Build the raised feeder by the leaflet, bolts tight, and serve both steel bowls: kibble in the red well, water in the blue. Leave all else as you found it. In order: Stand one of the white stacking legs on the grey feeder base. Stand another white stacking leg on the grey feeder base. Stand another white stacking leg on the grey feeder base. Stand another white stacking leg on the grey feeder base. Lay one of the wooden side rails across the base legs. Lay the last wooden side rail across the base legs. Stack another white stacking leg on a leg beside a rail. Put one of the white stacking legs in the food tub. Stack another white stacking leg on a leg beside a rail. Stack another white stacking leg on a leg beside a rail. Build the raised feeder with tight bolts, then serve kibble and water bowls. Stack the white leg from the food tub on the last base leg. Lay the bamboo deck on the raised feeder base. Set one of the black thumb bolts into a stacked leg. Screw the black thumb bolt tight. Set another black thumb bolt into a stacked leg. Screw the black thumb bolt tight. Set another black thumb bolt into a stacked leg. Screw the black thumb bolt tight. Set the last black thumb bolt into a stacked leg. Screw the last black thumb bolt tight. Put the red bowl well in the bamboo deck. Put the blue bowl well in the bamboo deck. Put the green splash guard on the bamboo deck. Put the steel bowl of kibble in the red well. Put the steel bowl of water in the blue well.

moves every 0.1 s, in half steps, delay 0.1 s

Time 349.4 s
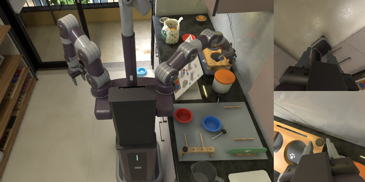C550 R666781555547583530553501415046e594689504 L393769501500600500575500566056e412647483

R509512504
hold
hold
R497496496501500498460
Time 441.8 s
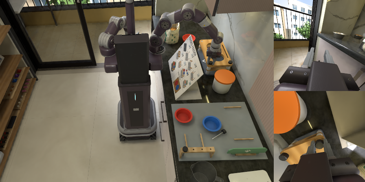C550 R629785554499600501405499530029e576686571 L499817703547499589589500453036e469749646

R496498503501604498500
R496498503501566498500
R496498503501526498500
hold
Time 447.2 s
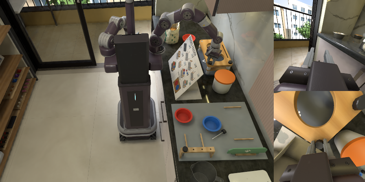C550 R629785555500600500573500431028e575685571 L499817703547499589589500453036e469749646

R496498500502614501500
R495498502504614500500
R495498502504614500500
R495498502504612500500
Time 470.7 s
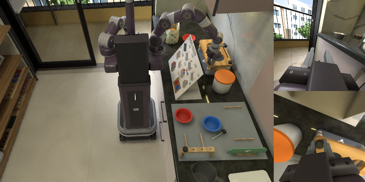C550 R629785554499600500447499585028e576686570 L499817703547499589589500453036e469749646

hold
hold
hold
R497498501501492498500
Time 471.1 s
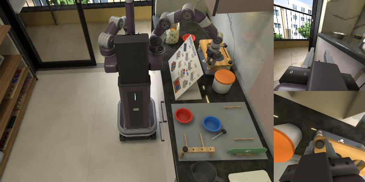C550 R629785554499600500447499585038e576686570 L499817703547499589589500453036e469749646

R499498502501456498500
R501498503501418498500
R501498503500400500500
R497498501498396499500
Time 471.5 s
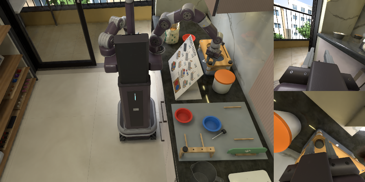C550 R629785555500600501418500557038e575686570 L499817703547499589589500453036e469749646

R498498499498396499500
R498498499500396500500
R498498499500396500500
R498498499500396500500
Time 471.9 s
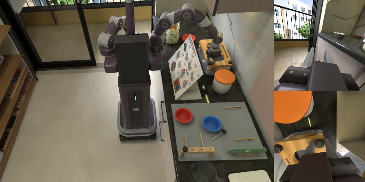C550 R629785555500600501401500485038e575686571 L499817703547499589589500453036e469749646

R496498498500396500500
R498498499500396500500
R498498499498396499500
R497498501498396499500
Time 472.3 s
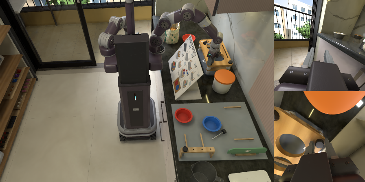C550 R629785555500600501439501421038e575686570 L499817703547499589589500453036e469749646

R497498501500396500500
R498498499500396500500
R498498499498396499500
R498498499498396499500
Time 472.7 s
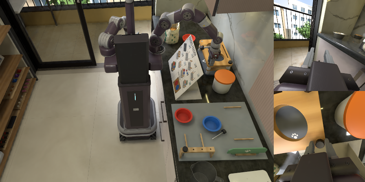C550 R629785555500600501511501401038e575686570 L499817703547499589589500453036e469749646

R498498499500398500500
R498498499500398500500
R498500499499396497500
R498498499499402497500
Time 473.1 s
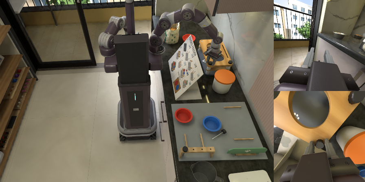C550 R629785555500600501577501436038e576686570 L499817703547499589589500453036e469749646

R496498498500438500500
hold
hold
R498498499498500499462
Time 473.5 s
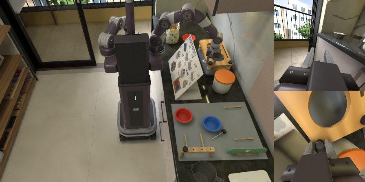C550 R629785555500600501595501468038e575686570 L499817703547499589589500453036e469749646

hold
R497498501500500500500
hold
R497498501500508500500
R497498501500542500500
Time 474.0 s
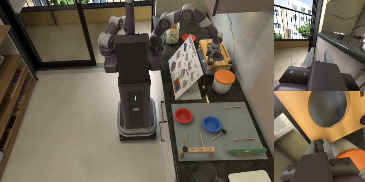C550 R629785555500600501595500468028e575686571 L499817703547499589589500453036e469749646

R497498501502582501500
R497498501502600501500
R497498501502604501500
R497498501502604501500
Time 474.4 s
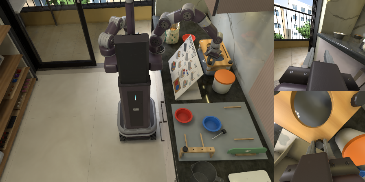C550 R629785555500600501569500427028e575686571 L499817703547499589589500453036e469749646

R497498501503604499500
R497498501503604499500
R496498503503604499500
R496498503503604499500
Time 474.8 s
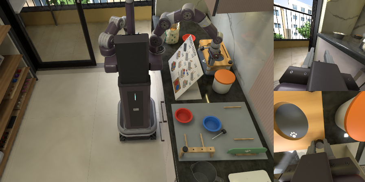C550 R629785554500600500499500400028e575686571 L499817703547499589589500453036e469749646

R496498503504606500500
R496498503503604499500
R496498503503604499500
R496498503504604497500
